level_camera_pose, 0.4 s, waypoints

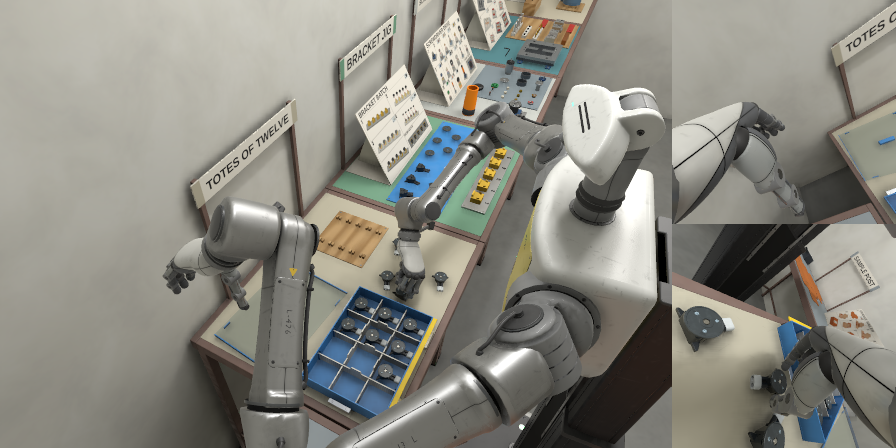R 164 1102 849, -32 94 -14, 27 -5 -96, 27, tips 14 20 134, 17 80 135, 7 47 79, -11 44 71. L -228 643 502, 0 100 0, 91 0 -41, 104, tips 9 10 133, 25 -112 135, 6 -113 135, -11 -113 131. Base. Camera 1133, -2 70 71, 100 3 0
R541775462468594486527495404027t500500500i500500500m500500500r500500500 L443661376500600500591500459104t500500500i500500500m500500500r500500500 B500500500

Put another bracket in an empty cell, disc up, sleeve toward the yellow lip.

R541777462468594486527495404025t500502500i500499500m500500501r500500501
